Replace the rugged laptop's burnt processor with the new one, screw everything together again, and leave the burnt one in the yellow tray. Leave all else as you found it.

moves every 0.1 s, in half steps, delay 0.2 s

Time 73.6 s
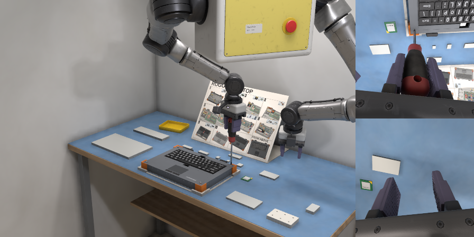C520 R610681637506598517595500468052e659605574 L555661652500600499435500576031e486571647

L500504500500380500500
L500504500502380500500e486542469
L500504500502380500500
L500504502500380500500
L498504500500382500500
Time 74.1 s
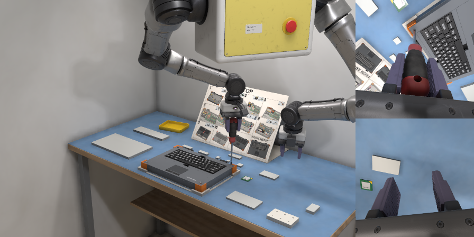C520 R610681637506598517595500468052e659605574 L555661652500600500402500480031e481582639

L498504500502382500500
L498504500502380500500
L498504502500380500500
L498504502500380500500e505540457
L498504500500380500500
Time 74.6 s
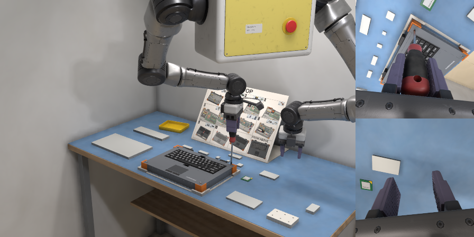C520 R610681637506598517595500468052e659605574 L556661652500600500473500404031e480594629

L498504500500382500500
L498504500500380500500
L498504500500380500500
L498504498500380500500
L498504498500380500500e526536449
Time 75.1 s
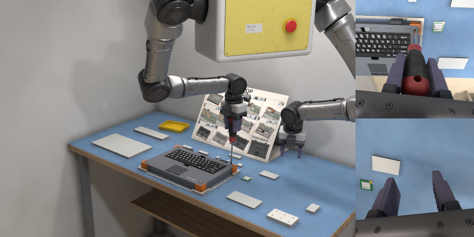C520 R610681637506598517595500468052e659605574 L556661652500600500572500431031e483605617

L498504498500380500500
L498504500500380500500
L498504498500382500500
L498504498500382500500e544524446
L498504498500380498500
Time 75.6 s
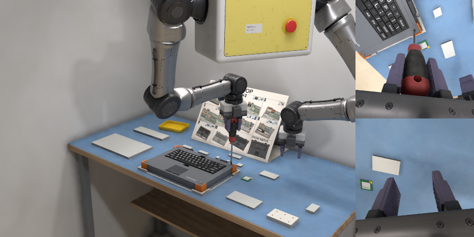C520 R610681637506598517595500468052e659605574 L555661652500600500595500532031e490615603

L498504498500380498500
L500504498500380500500e558516449
L500504498500380500500
L498504498500388498500
L498504498500430498500
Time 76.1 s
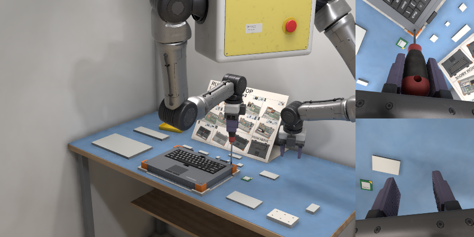C520 R610681637506598517595500468052e659605574 L555661652499600501516500599031e504620589

L500504498498474500500
hold
hold
L498494498500506500500
L498486498500520500500e481500512
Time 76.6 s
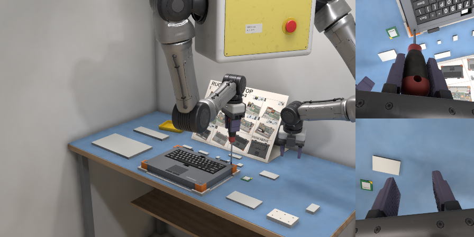C520 R610681638506598517595500468052e659605574 L555661652500600500463500593031e513621582

L498484500498556500500e463498529
L498490504498588500500e448494540
L500494504500602498500e443490547
L502494502500606498500
L502494500498608500500
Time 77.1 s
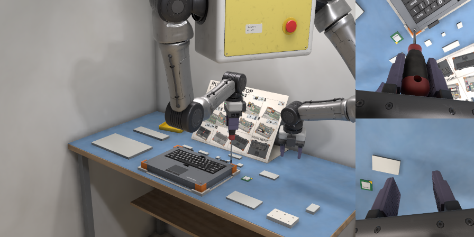C520 R610681637506598517595500468052e659605574 L555658652499600500501500600031e506621587

L502494502498606500500
L500496502500606498500e452476552
L500500500500606498500
L500500500500606500500
L502500500498606500500
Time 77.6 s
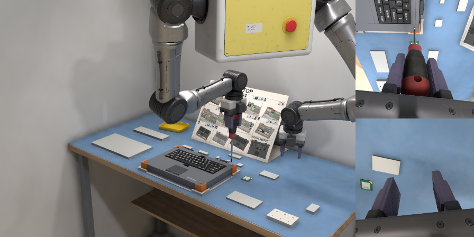C520 R610681637506598517595500468052e659605574 L555657652500600500584500555031e493616600

L502498500498608500500e468466554
L500500500498606500500
L500502500500606500500
L502504498500606498500
L502506498498606500500
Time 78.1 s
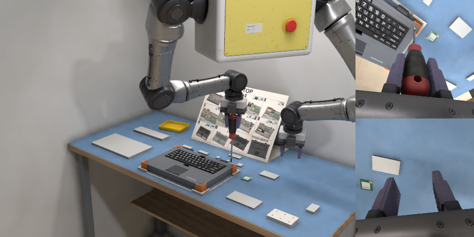C520 R610681637506598517595500468052e659605574 L555657652499600500592500460031e484608613

L500506500498600500500
L500502502500564500500
hold
hold
hold
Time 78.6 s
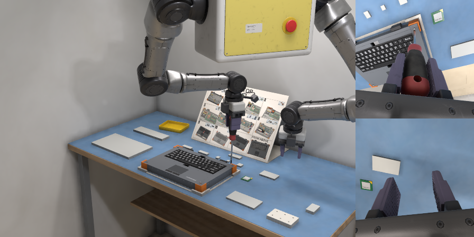C520 R610681637506598517595500468052e659605574 L556659652500600500530500405031e480600623

L500508500500500500500
L500516500500498500500
L500514498500490500500e502502498
L500506500500476500500
L498504500500444500500
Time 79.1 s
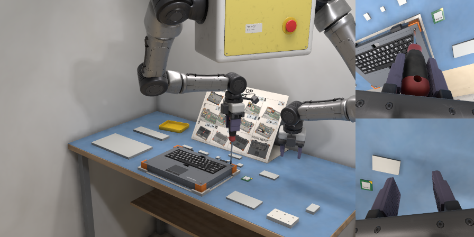C520 R610681637506598517595500468052e659605574 L556660652500600500529500404031e481600622

L498504500500410500500
L498504500500394500500
L498504500500392500500
L498504500500392500500
L498504498500390500500e523532453
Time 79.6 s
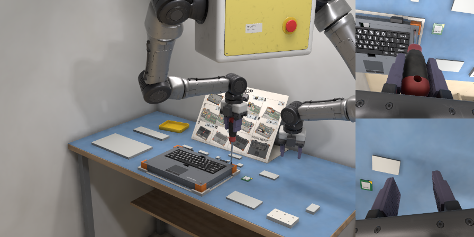C520 R610681637506598517595500468052e659605574 L556661652500600500577500437031e483606616

L498504498500390500500
L498504498500390500500
L498504498500390500500
L498504498500392500500
L498504498500390500500e542522451
